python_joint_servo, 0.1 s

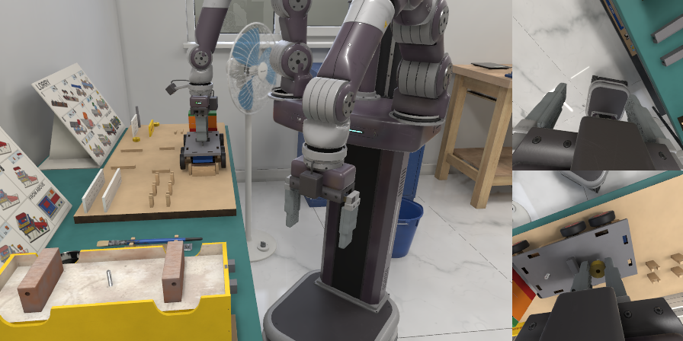R joints 35 2 39 117 0 21 -163, 282 -343 121, 1 0 -100, 80 61 0, 24. L joints -1 39 15 82 0 44 1, 524 184 124, 0 0 -100, 0 -100 0, 94. Torso joints 708. Base. Camera 1049 458 483, -72 -57 -40, -62 79 1
right.servo_j([0.609, 0.038, 0.688, 2.047, 0.009, 0.362, -2.838])
right.gripper.move(0.024)
left.servo_j([-0.009, 0.688, 0.253, 1.432, 0.000, 0.769, 0.009])
left.gripper.move(0.094)
torso.move(0.708)
base.move(0.000, 0.000, 0.000)

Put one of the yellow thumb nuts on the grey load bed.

right.servo_j([0.606, 0.055, 0.701, 2.039, 0.009, 0.338, -2.836])
right.gripper.move(0.016)
